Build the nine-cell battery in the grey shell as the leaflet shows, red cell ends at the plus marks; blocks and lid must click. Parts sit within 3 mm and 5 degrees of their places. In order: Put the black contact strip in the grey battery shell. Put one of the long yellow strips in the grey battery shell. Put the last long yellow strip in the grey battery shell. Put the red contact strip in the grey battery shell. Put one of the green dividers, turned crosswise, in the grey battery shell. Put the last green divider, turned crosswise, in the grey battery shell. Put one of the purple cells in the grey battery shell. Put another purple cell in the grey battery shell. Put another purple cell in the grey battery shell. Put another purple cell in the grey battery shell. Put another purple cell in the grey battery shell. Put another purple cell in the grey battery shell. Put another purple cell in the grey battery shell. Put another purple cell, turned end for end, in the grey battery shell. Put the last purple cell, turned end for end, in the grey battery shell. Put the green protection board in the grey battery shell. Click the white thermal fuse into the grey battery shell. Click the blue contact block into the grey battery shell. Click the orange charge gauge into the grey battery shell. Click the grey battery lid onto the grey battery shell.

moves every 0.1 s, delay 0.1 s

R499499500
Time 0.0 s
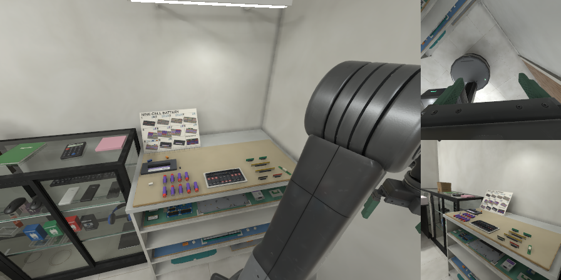C531 R623612318500600500592500461110e541520291

B503502505
R499500500 B510506516
B520511531
B529517546
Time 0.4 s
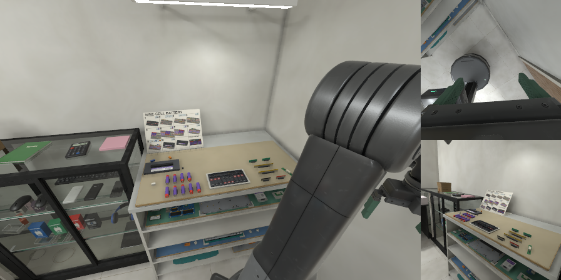C531 R623612319500600501592500461110e542520290

B536522558
B540525566
B542527569
B542527568
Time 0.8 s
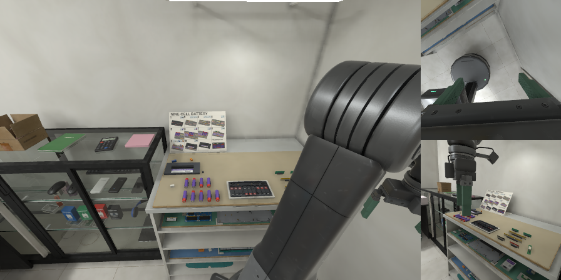C531 R623612318500600500592500461110e541520291

B539525564
B534521556
B527516544
B518511530
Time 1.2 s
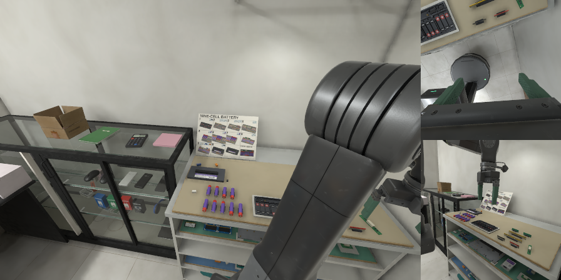C531 R623612318500600500592500461110e541520290

B508505514
hold
hold
hold
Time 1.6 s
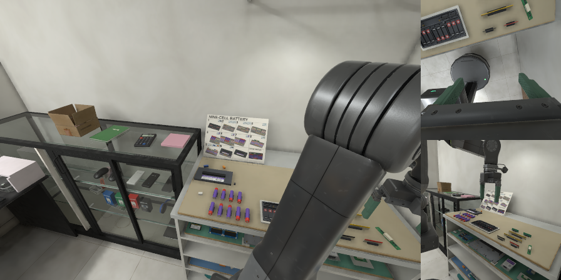C531 R623612318500600500592500461110e541520291

hold
hold
hold
R501507503500504500460
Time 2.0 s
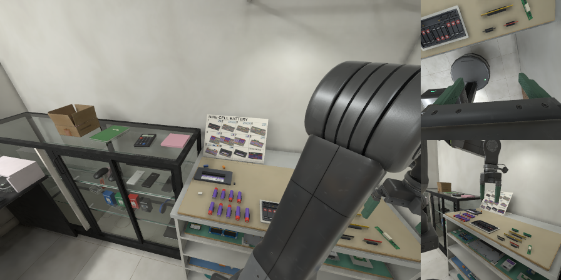C531 R623612318500600500592500461110e541520291

R503517508500510500460
R506532516500521500460
R508543522500531500460
R510549525500538500460
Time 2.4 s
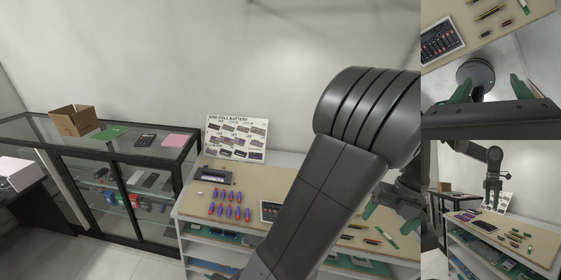C531 R626625325499600500577500436070e550523297

R510550525500542499460
R509549525500543499460
R509548524500542500471
R509545522500538500500
